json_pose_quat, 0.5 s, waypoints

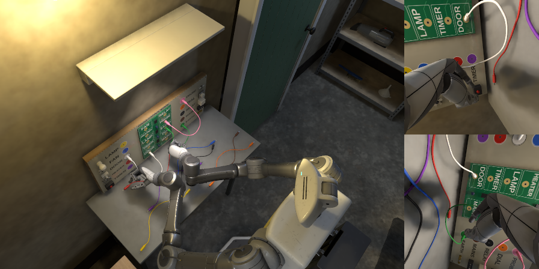R 733 -63 97, 42 -75 -51, 87 49 0, 9, tips 16 32 134, 17 69 136, 6 47 80, -11 43 71. L 731 262 99, 32 80 -51, -93 38 0, 9, tips 16 -32 134, 17 -68 136, 7 -47 80, -11 -43 72. Base. Camera 113 529 1492, 35 -43 -83, -72 -69 6
{"right": {"position": [0.733, -0.063, 0.097], "rotation": [0.428, 0.438, 0.750, -0.249], "gripper": 0.009, "thumb": [0.016, 0.032, 0.134], "index": [0.017, 0.069, 0.136], "middle": [0.006, 0.047, 0.080], "ring": [-0.011, 0.043, 0.071]}, "left": {"position": [0.731, 0.262, 0.099], "rotation": [0.411, -0.485, 0.721, 0.276], "gripper": 0.009, "thumb": [0.016, -0.032, 0.134], "index": [0.017, -0.068, 0.136], "middle": [0.007, -0.047, 0.080], "ring": [-0.011, -0.043, 0.072]}, "base": [0.000, 0.000, 0.000]}

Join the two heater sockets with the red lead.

{"right": {"position": [0.777, -0.062, 0.035], "rotation": [0.431, 0.428, 0.755, -0.247], "thumb": [0.016, 0.033, 0.134], "index": [0.016, 0.069, 0.136]}, "left": {"position": [0.776, 0.265, 0.034], "rotation": [0.413, -0.482, 0.721, 0.278], "thumb": [0.016, -0.033, 0.134], "index": [0.016, -0.069, 0.136], "ring": [-0.011, -0.043, 0.071]}}
